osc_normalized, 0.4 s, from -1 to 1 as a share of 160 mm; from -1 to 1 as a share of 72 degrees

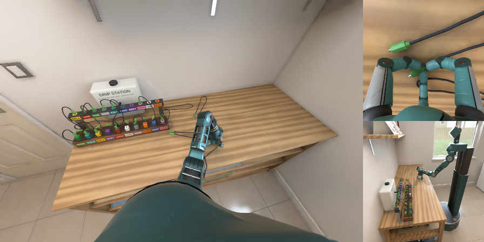R 449 -302 -2, 0 0 -100, 48 88 0, 13, tips 0 -14 135, 13 8 132, -13 7 135. Base. Camera 103 -18 709, 62 -15 -77, -24 -97 0

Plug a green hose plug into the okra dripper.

[0.001, 0.001, 0.070, 0.000, 0.000, 0.000, 1.00, 0.000, 0.010, -0.001, -0.005, -0.003, 0.006, 0.013, -0.006, -0.008, 0.000, 0.000, 0.000]
